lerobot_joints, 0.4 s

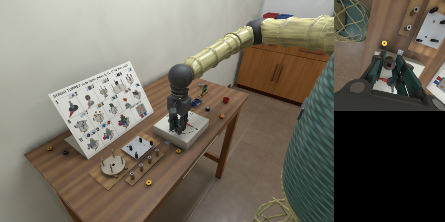R joints 75 42 84 123 72 82 -9, 564 -75 115, 0 0 -100, 100 3 0, 27. Torso joints 839. Base. Camera 221 436 648, 50 -63 -59, -79 -62 0
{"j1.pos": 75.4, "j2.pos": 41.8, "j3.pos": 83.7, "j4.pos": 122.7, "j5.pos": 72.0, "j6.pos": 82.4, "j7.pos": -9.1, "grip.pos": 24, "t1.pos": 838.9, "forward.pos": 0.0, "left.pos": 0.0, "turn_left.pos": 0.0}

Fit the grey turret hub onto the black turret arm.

{"j1.pos": 78.5, "j2.pos": 50.3, "j3.pos": 84.7, "j4.pos": 121.2, "j5.pos": 76.1, "j6.pos": 82.0, "j7.pos": -21.5, "grip.pos": 0, "t1.pos": 838.5, "forward.pos": 0.0, "left.pos": 0.0, "turn_left.pos": 0.0}
